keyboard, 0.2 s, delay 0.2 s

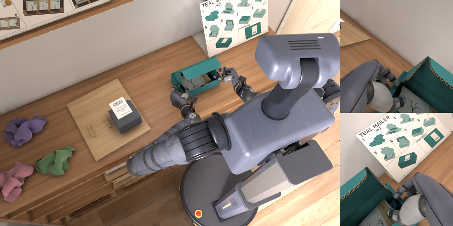R 228 1086 758, -85 38 37, 41 1 91, 12, tips 16 28 125, 15 67 125, 7 43 72, -10 41 64, -22 40 58. L 47 1087 677, 29 37 88, 95 0 -31, 13, tips 15 -28 124, 15 -67 126, 7 -44 72, -10 -41 63, -21 -39 57. Base. Camera 1171, -1 90 44, 100 1 0

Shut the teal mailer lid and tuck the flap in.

R> d10 r5 s4 x1 little 0 0 1 L> a4 r5 s11 x1 ring 0 1 0
